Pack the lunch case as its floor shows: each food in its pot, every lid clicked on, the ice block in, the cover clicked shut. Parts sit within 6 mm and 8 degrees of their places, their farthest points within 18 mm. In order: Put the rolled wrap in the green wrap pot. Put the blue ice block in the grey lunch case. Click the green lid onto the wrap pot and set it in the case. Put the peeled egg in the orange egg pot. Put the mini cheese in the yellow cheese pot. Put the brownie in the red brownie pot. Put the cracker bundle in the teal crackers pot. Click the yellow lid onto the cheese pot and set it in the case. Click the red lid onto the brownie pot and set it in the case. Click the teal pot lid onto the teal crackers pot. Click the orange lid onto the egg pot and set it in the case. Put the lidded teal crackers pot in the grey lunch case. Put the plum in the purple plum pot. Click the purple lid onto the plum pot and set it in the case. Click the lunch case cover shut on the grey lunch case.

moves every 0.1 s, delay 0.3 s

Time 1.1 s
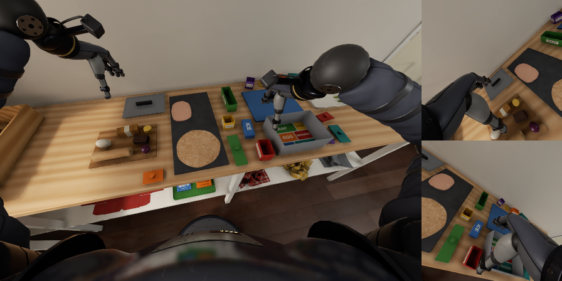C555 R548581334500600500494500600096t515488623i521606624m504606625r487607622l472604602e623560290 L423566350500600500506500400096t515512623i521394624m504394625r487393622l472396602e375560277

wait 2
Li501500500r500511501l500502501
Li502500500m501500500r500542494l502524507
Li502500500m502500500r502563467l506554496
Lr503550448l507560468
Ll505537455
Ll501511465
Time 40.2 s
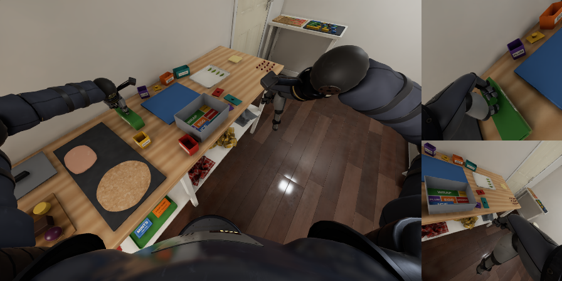C555 R548581335500600501494499600096t515488623i521606624m504606625r487607622l472604602e622560292 L390626385503600504567501425013t514471624i523443625m506442624r490457556l478458551e383553292

L501511499
L501495499e498492499
L500485498
L499479497
L499485496
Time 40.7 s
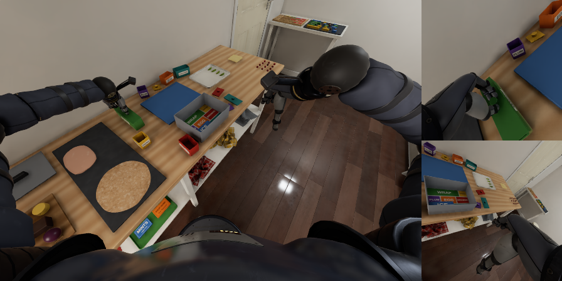C555 R548581334500600500494500600096t515488623i521606624m504606625r487607622l472604602e623559290 L391625383502600502566500425013t514471625i523443625m506442624r490457556l478458551e383552290

R500500499 L499493498
Lt501490497i499507498m500504498
hold
L500501500
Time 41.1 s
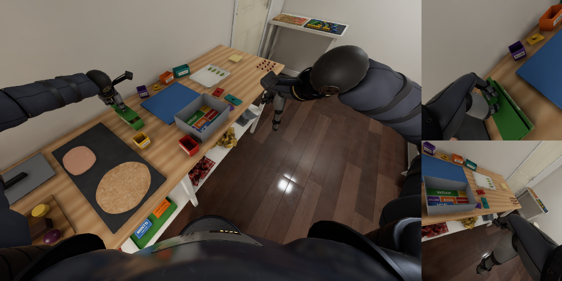C555 R548581334500600500494500600096t515488623i521606624m504606625r487607622l472604602e624559290 L391619381503600500566499425013t514469624i524442625m506441625r490457556l478458551e382549288

hold
hold
hold
R500501500
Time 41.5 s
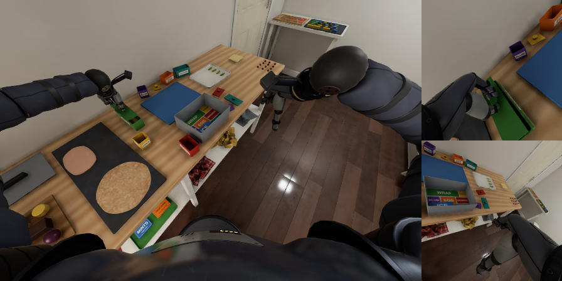C555 R548581334500600500494500600096t515488623i521606624m504606625r487607622l472604602e624559289 L391619381503600500566498425013t514470624i524443626m506441625r490457556l478458551e382549287

hold
L501503501498499502500
L503508503494497504500
L504512504493497505500
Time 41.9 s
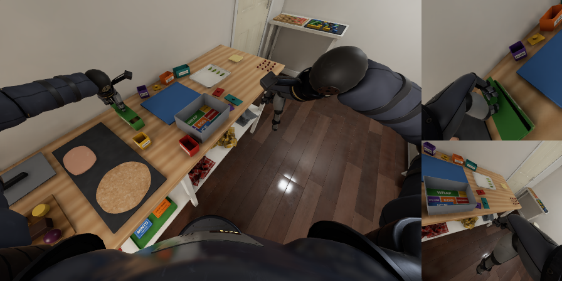C555 R548582334500600500494500600096t515488623i521606624m504606625r487607622l472604602e624560289 L391619381503600500566498425013t514470624i524443626m506441625r490457556l478458551e382549287

L503513503494498504500
L502510502496499503500
L501505502498500502500
L501502501502500499500
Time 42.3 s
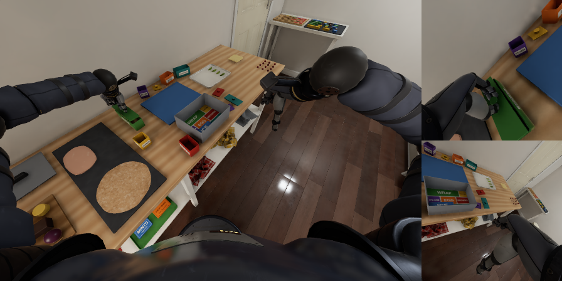C555 R548582334500600500494500600096t515488623i521606624m504606625r487607622l472604602e624560289 L391622382498600493569497427013t514470624i524443626m506441625r490457556l478458551e387550292

L500503499506500495500
R500500500 L498503498507500494500
L497503497507500495500
L498503498505500496500
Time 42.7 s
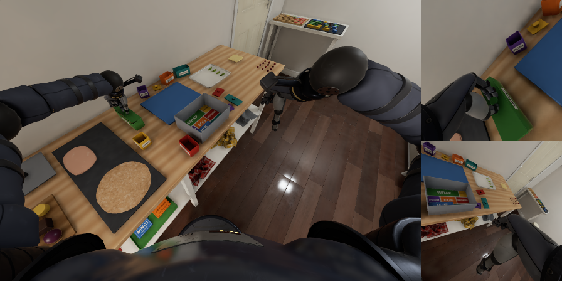C555 R548582334500600500494500600096t515488623i521606624m504606625r487607622l472604602e624560289 L392625382496599491569496428013t514470624i524443625m506441624r490457556l478458551e389552294

L499502499
hold
hold
L500504499
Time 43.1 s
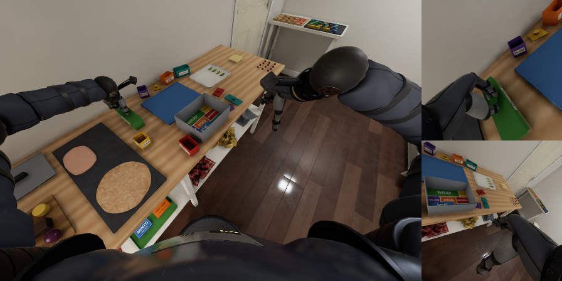C555 R548581334500600500494500600096t515488623i521606624m504606625r487607622l472604602e624560289 L391626382504600501569498428013t514470624i524443625m506441625r490457556l478458551e384553289

L500506499
L500508499
L500511500e502501502
L500513500e503502503
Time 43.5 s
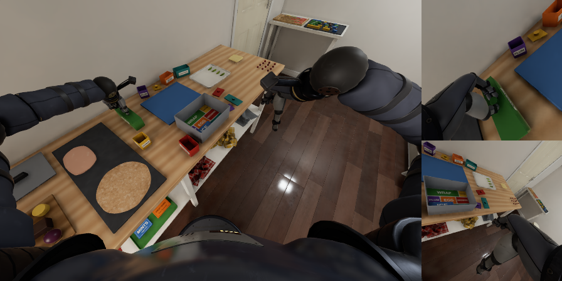C555 R548582334500600500494500600096t515488623i521606624m504606625r487607622l472604602e624560289 L391626382504600501569498428013t514470624i524443625m506441625r490457556l478458551e384553289

L500514499e502503502
hold
L499514499
hold
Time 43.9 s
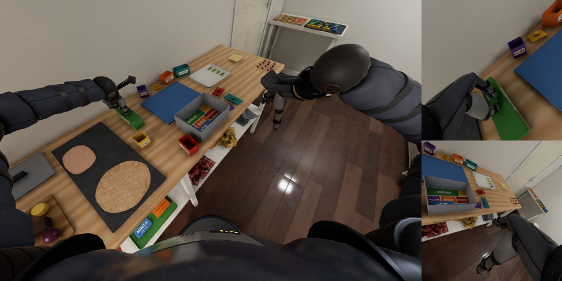C555 R548581334500600500494500600096t515488623i521606624m504606625r487607622l472604602e623559290 L391626383504600502569499428013t514470624i524443625m506441624r490457556l478458551e384552290

hold
L499512499
L500508499
L500500499i499504498m500503499
L501489499499502500500
L508477500499509500500
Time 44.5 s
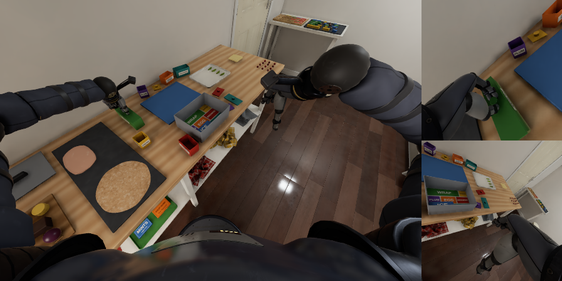C555 R548581334500600500494500600096t515488623i521606624m504606625r487607622l472604602e623559290 L391626383504600502569499428013t514470624i524443625m506441624r490457556l478458551e384552290

L517469500500515500500
L525471500501517500500
L530477500500517500500
L533484501500518500500e502491502
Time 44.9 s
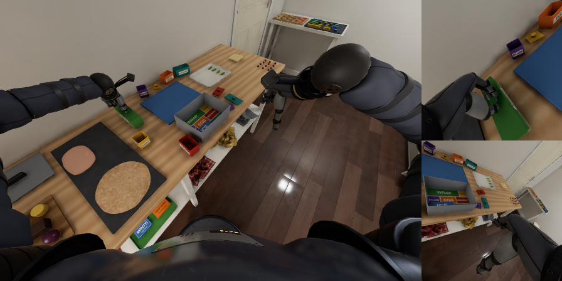C555 R548581334500600500494500600096t515488623i521606624m504606625r487607622l472604602e624559289 L393621381504600500565497424013t514470624i524442625m506441625r490457556l478458551e383550287

L534487501500518500500e503493503
L535488501500517500500e504496504
L536489500500517500500e506495506
L536490500500518499500e506496506
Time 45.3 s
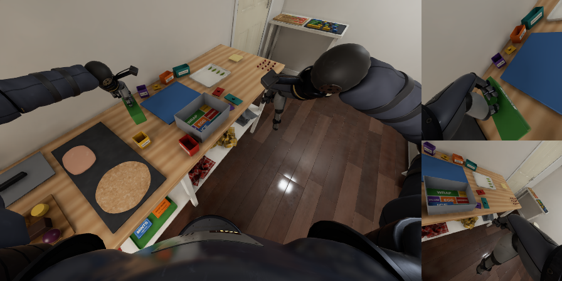C555 R548581334500600500494500600096t515488623i521606624m504606625r487607622l472604602e624559289 L405612382504600499542498409013t514470624i524442625m506441625r490457556l478458551e382546287

L535490501500518499500e506498506
L536490501500517499500e508498508
L536491500501517500500e510497510
L535490500501518500500e510496509
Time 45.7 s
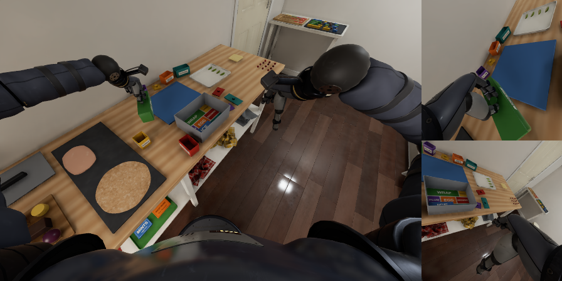C555 R548581334500600500494500600096t515488623i521606624m504606625r487607622l472604602e624559289 L421607383504600498516498401013t514470624i524442625m506441625r490457556l478458551e385544289

L535489500500518499500
L535490501500517499500
L535491501500517500500
L536490500500517500500
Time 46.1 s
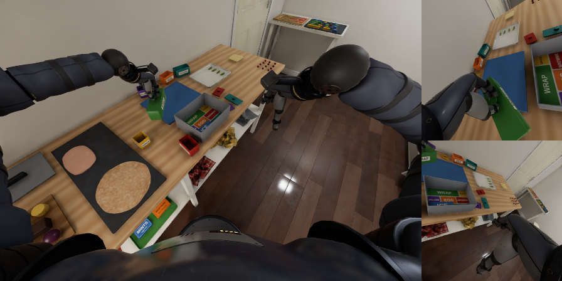C555 R548581334500600500494500600096t515488623i521606624m504606625r487607622l472604602e624559289 L437603383503600498489498401013t514470624i524442625m506441625r490457556l478458551e389542293

L536490500500517499500
L536493500500518499500
L536495500500518500500e520502513
L535499501500517500500e522502513
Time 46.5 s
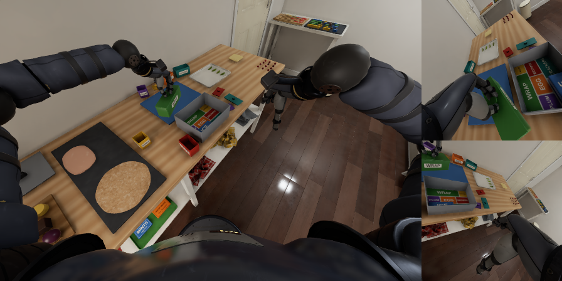C555 R548581334500600500494500600096t515488623i521606624m504606625r487607622l472604602e624559289 L453599384503600497463498407013t514470624i524442625m506441625r490457556l478458551e395543298

L533503501500517499500
L524509500500514499500t501490498i499506499m500505498
L512512500500509500500
L504509499500505500500
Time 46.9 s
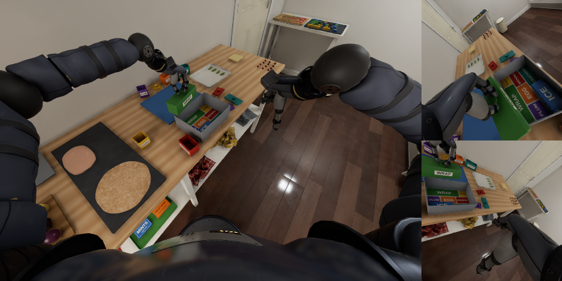C555 R548581334500600500494500600096t515488623i521606624m504606625r487607622l472604602e624559290 L469597384502600496439498421013t514470624i524442625m506441625r490457556l478458551e404544305

L501503499
hold
L500499500501500500500
hold
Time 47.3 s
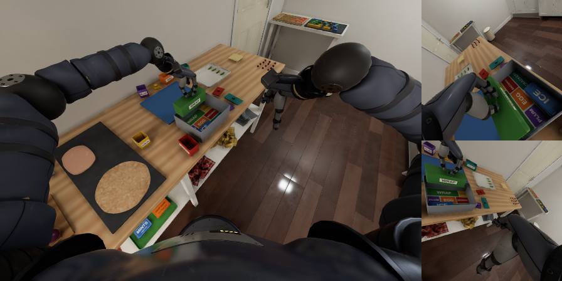C555 R548580334500600500494500600096t515488623i521606624m504606625r487607622l472604602e624559289 L476601384502600495427498431013t514470625i524443626m506441625r490457556l478458551e409549308

hold
hold
hold
hold
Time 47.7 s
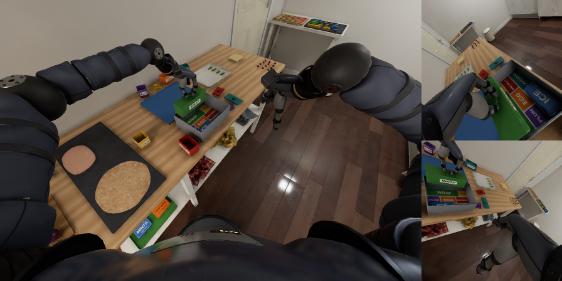C555 R548580334500600500494500600096t515488623i521606624m504606625r487607622l472604602e623559290 L476602385502600496427499431013t514470625i524443626m506441625r490457556l478458551e409549308

L500505499500499500500
L499512500500498501500
L497518500
L497520500
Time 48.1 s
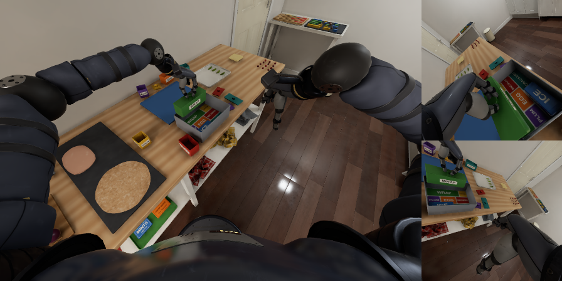C555 R548580334500600500494500600096t515488623i521606624m504606625r487607622l472604602e624559290 L476602385502600496427499431013t514470625i524443626m506441625r490457556l478458551e409549308

L498523499
L499523499e501509500
L498522499e501509500
L497520500e501510500
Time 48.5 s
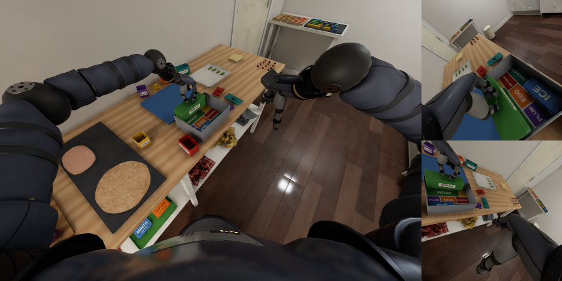C555 R548580334500600500494500600096t515488623i521606624m504606625r487607622l472604602e624559289 L475611385501600496428498430013t514470625i524443626m506441625r490457556l478458551e409552308

L497518499e499510498
L497513500e499507498
L497509500e501504501
L498505501500500500500
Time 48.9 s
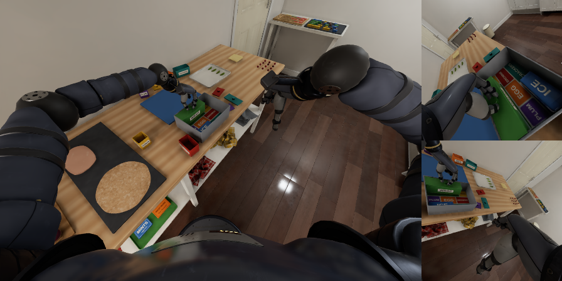C555 R548581334500600500494500600096t515488623i521606624m504606625r487607622l472604602e624559290 L474621384501600496428498430013t514470625i524442626m506441625r490457556l478458551e409558308

L498502501
hold
hold
hold
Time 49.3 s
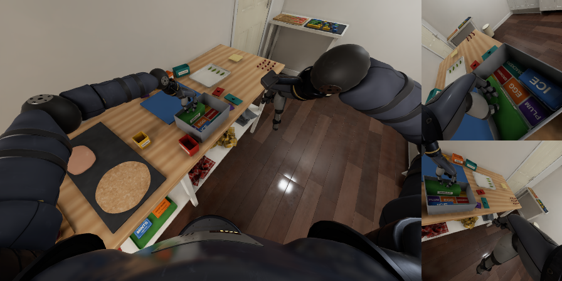C555 R548581334500600500494500600096t515488623i521606624m504606625r487607622l472604602e623559290 L474624384502600496428498430013t514470625i524442626m506441625r490457556l478458551e409560308

L498501501t501495499i499503499m500503499
L498500501t500499500i500499500m500501500
Lt500501500i500498500m500498500
L498499501t500503500i500497500m500497500
L498497501t500504500i500496500m500496500
L499493500t500505500i500491500m500494500r500501502l500501501
L500484499t500502500i499492499r500504504l501502505
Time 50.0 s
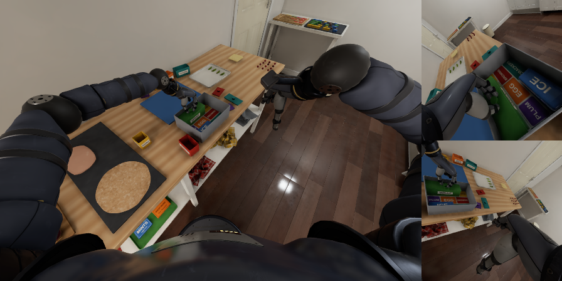C555 R548581334500600500494500600096t515488623i521606624m504606625r487607622l472604602e624559290 L474624384502600496428498430016t515471625i525440626m506439625r490457556l478458551e409560308

L500479499i499496499r500501505l500501503
L500486500t501499499r500501503l501502503
L500495500i500501500r500499504l501502503
Li500501500
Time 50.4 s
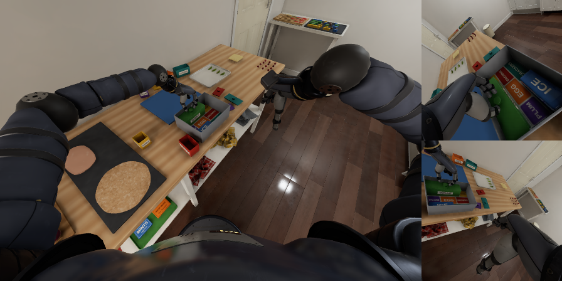C555 R548581334500600500494500600096t515488623i521606624m504606625r487607622l472604602e624559289 L473620384502600496428498430028t514475625i524431626m506433625r490459559l478460554e409558307

Li500501500r500499503l500500502
L500499499r500500502l500500502
L500491499
L500483500r500501501l500500501
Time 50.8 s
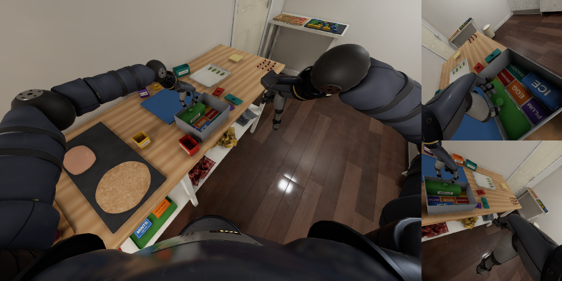C555 R548581334500600500494500600096t515488623i521606624m504606625r487607622l472604602e624559289 L473617384502600496428498430027t515474624i524432625m506433625r490459563l479462557e408557307

L501487500r500501501
hold
L500500500
Lr500500501
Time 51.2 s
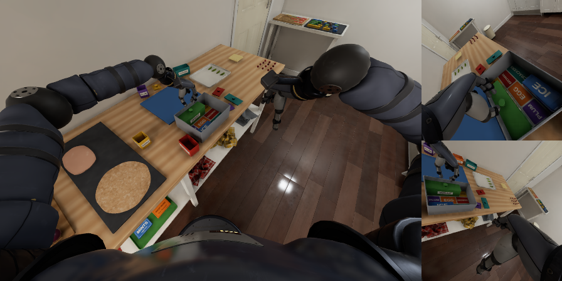C555 R548581334500600500494500600096t515488623i521606624m504606625r487607622l472604602e624559290 L473613385502600496428498430026t515474624i524432625m506433625r490459565l478462559e408555307

hold
B494500503
B485500507
B474500513
B463499518
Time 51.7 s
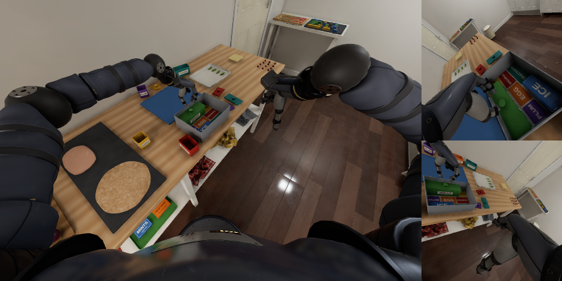C555 R548581334500600500494500600096t515488623i521606624m504606625r487607622l472604602e624559289 L473613384502600496428498430026t515474624i524432625m506433625r490460566l478461559e408555307

B454499523
B448499524
B442499526
R500500500 L500500499 B438498530
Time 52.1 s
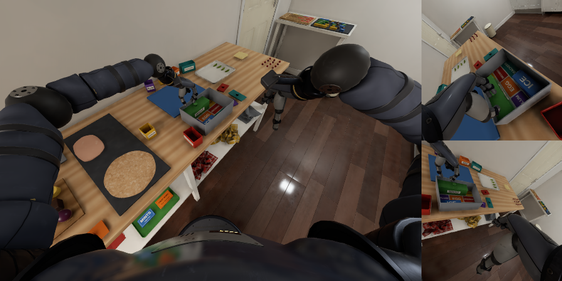C555 R548581334500600500494500600096t515488623i521606624m504606625r487607622l472604602e624559290 L473613384502600495428498430026t515474624i524432625m506433625r490460566l478461559e408554310

B435498531
B435498530
B437498528
B440498527
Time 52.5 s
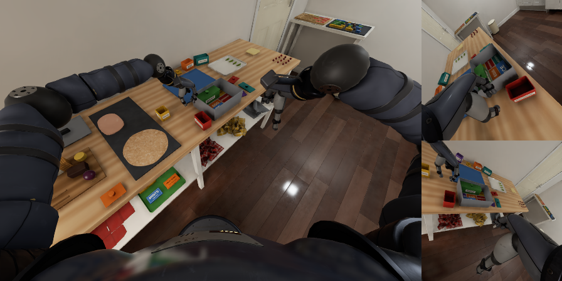C555 R548581334500600500494500600096t515488623i521606624m504606625r487607622l472604602e624559291 L473613384502600496428498430026t515474624i524432625m506433625r490460566l478461559e408555312

L501500502 B445499524
B453499521
B461499519
R501501502 L501502502 B470499514
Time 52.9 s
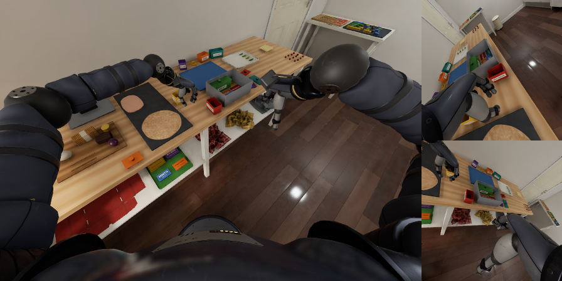C555 R548581334500600500494500600096t515488623i521606624m504606625r487607622l472604602e624559292 L473612384502600496428498430026t515474624i524432625m506433625r490460566l478461559e408555311

B481500508
B492500503
hold
hold
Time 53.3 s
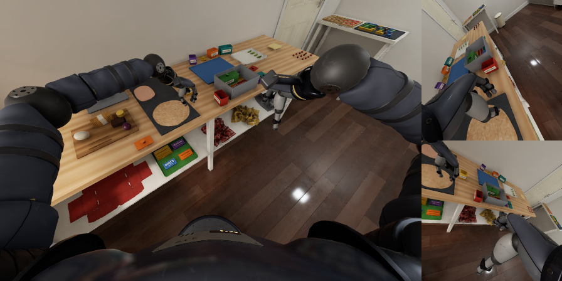C555 R548580334500600500494500600096t515488623i521606624m504606625r487607622l472604602e624559291 L474612385502600496428499430026t515474624i524433625m506433625r490460566l478461559e408555309

hold
hold
hold
L500499500
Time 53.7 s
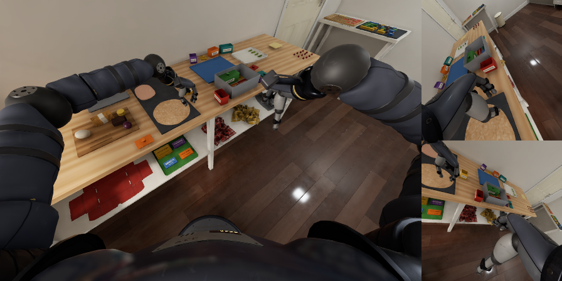C555 R548581334500600500494500600096t515488623i521606624m504606625r487607622l472604602e624559289 L474613384502600496428498430026t515474624i524432625m506433625r490460566l478461559e408555307

hold
hold
hold
L490500497500497500500t500503500i500497500m500496500
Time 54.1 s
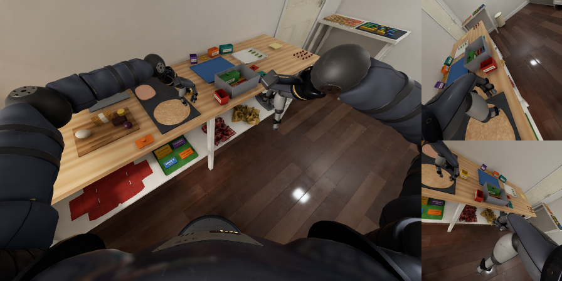C555 R548581334500600500494500600096t515488623i521606624m504606625r487607622l472604602e624559290 L474612384502600496428498430026t515474624i524432625m506433625r490460566l478461559e408555307

L477501494500493500500t500512500i500488500m500488500
L462503491501488500500t500513500i500487500m500487500
L451504489501484500500
L447504487500482500500m500496500e464491474
